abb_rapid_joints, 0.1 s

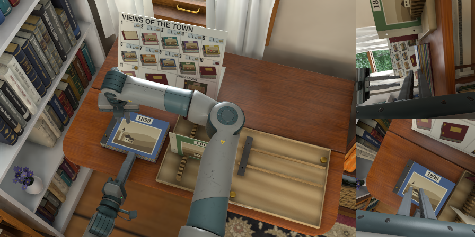R joints 93 38 -85 94 -92 90 75, 682 -188 139, 13 3 -99, -31 -95 -8, 19. L joints 13 0 -50 115 -18 -41 -66, 571 -173 54, 80 -60 -6, -5 4 -100, 12. Torso joints 572. Base. Camera -27 -204 1305, 48 -12 -87, -32 -94 -4
T_ROB_R: MoveAbsJ [93.4,37.7,-85.0,93.9,-92.0,89.9,74.9], vmax, fine, tool0;
T_ROB_R: g_MoveTo 18.9;
T_ROB_L: MoveAbsJ [13.0,0.0,-50.2,115.0,-18.0,-40.7,-66.2], vmax, fine, tool0;
T_ROB_L: g_MoveTo 12.3;
Set_torso [571.8];
Set_base [0.0,0.0,0.0];

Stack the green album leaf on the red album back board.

T_ROB_R: MoveAbsJ [96.1,45.2,-83.6,102.5,-90.0,89.2,64.5], vmax, fine, tool0;
T_ROB_R: g_MoveTo 17.7;
T_ROB_L: MoveAbsJ [13.0,0.0,-50.2,115.0,-18.0,-40.9,-66.3], vmax, fine, tool0;
Set_torso [570.9];
Set_base [0.1,0.1,0.0];
